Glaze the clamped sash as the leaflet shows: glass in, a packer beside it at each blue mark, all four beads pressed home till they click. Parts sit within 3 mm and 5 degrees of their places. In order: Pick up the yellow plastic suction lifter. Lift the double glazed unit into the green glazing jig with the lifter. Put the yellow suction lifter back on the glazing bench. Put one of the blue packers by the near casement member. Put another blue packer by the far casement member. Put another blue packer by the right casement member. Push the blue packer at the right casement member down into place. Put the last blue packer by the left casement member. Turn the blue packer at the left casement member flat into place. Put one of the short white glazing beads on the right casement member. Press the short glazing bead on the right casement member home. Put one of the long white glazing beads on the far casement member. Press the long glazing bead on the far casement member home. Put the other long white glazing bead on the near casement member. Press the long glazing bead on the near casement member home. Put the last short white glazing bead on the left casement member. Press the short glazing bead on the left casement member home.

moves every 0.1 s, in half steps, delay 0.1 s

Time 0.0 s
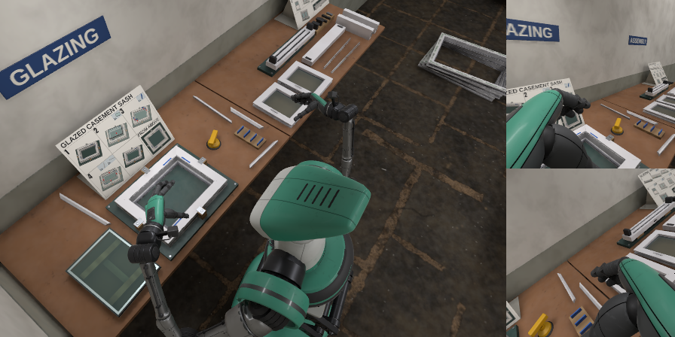C558 R552745474415553499499500600096t515488623i521606624m504606625r487607622l472604602e607795412 L449737363546565561546541421096t515512623i521394624m504394625r487393622l472396602e462776259

hold
Lm500502500
Li498500500m500519499r500511501l500502501
Li496500500m500544485r500542494l502524507
Li495500500m502555462r502563467l506554496
Lm502540457r503550448l507560468
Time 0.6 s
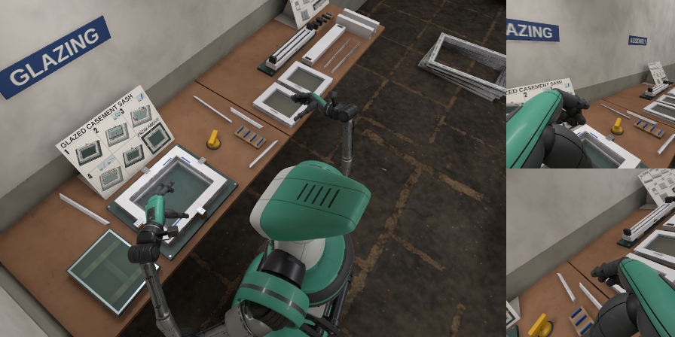C558 R552745474415553499499500600096t515488623i521606624m504606625r487607622l472604602e607795412 L449737363546565561546541421080t515512623i517394624m504440608r488439613l474424609e462776259

Li498500500m502517470l505538455
Ll501511465
Lm500501494l500500486
Lm500500495r500500498l500498495
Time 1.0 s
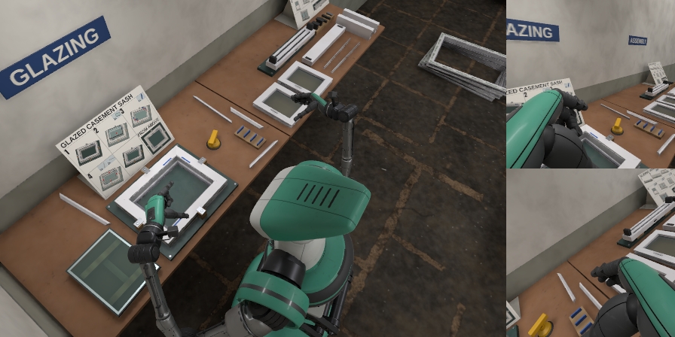C558 R552745474415553499499500600096t515488623i521606624m504606625r487607622l472604602e607795412 L449737363546565561546541421072t515512623i515395624m506457578r490461570l478462563e462776259

Lr500499496l501499497 B502497498
Lr500499496 B506489494
Lr500500498l500500499 B512479489
Lr500500499 B518469484
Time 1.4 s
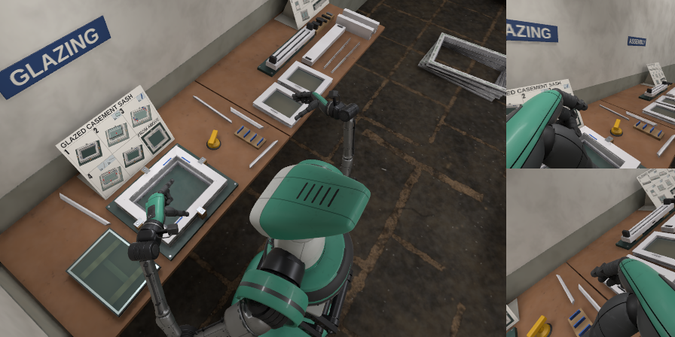C558 R553744476415553500500499600096t515488623i521606624m504606625r487607622l472604602e608795414 L449737366547564560545541421072t515512623i515395624m506457574r490460567l479461560e461776262

B523459479
B527452475
R501502504 B530447473
B532443471
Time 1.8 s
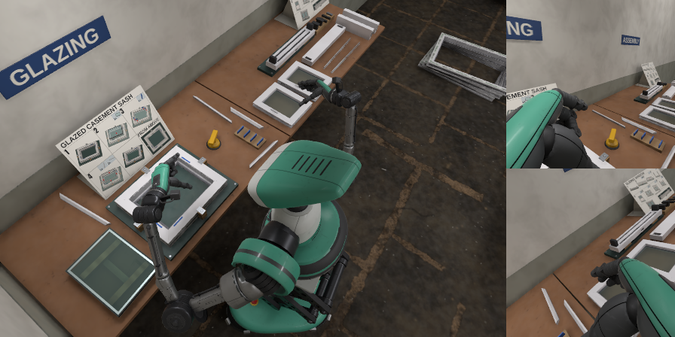C558 R561745497415553505506500600096t515488623i521606624m504606625r487607622l472604602e611795429 L450737395551565557540541418072t515512623i515394624m506457574r490460566l479461560e456776286

B533441470
B532442470
B530446472
B527451474
